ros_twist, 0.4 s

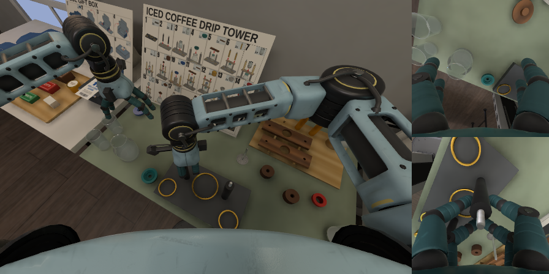R 311 52 873, 0 0 -100, 99 14 0, 18, tips 18 -17 130, 19 18 131, -19 6 126, -19 -4 126. L 463 242 941, 0 0 -100, 0 -100 0, 112, tips 19 66 131, 19 -66 131, -19 -66 131, -19 66 131. Base. Head 0 58. Camera 123 2 1334, 53 0 -85, 0 -100 0

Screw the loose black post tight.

right_twist: {linear: {x: -0.033, y: 0.021, z: 0.001}, angular: {x: -0.01, y: 0.00, z: -2.21}}
right_gripper: {position: 0.003}
right_thumb: {thumb_x: 0.000, thumb_y: 0.007, thumb_z: -0.006}
right_index: {index_x: 0.000, index_y: -0.012, index_z: -0.016}
right_middle: {middle_x: 0.000, middle_y: -0.009, middle_z: -0.008}
right_ring: {ring_x: 0.000, ring_y: 0.007, ring_z: -0.006}
left_twist: {linear: {x: 0.000, y: 0.000, z: 0.000}, angular: {x: 0.00, y: 0.00, z: 0.00}}
left_gripper: {position: 0.112}
left_thumb: {thumb_x: 0.000, thumb_y: 0.000, thumb_z: 0.000}
left_index: {index_x: 0.000, index_y: 0.000, index_z: 0.000}
left_middle: {middle_x: 0.000, middle_y: 0.000, middle_z: 0.000}
left_ring: {ring_x: 0.000, ring_y: 0.000, ring_z: 0.000}
cmd_vel: {linear: {x: 0.000, y: 0.000}, angular: {z: 0.000}}
head: {pan: 0.00, tilt: 0.00}
